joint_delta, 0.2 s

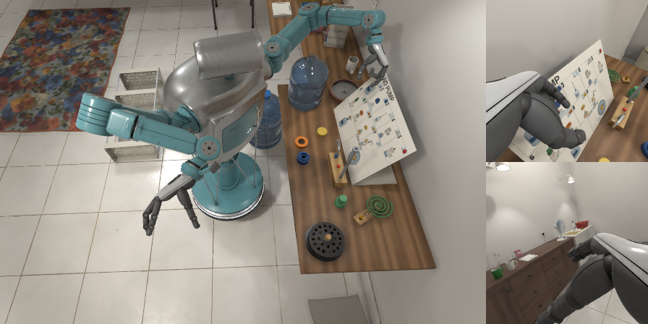R joints 19 141 11 138 -104 107 1, 391 -474 426, 64 -57 -51, -53 -81 24, 96, tips 15 -12 123, 21 106 124, 4 106 125. L joints 102 103 -69 104 116 -73 33, 421 452 289, -1 -63 -78, -95 -24 21, 28, tips 15 -17 124, 15 -76 125, 6 -44 74. Torso joints 210. Base. Camera 701 -508 1153, -37 35 -86, 72 70 -3

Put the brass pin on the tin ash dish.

L492413545517438480626501t500500500i500500500m500500500 B500500500
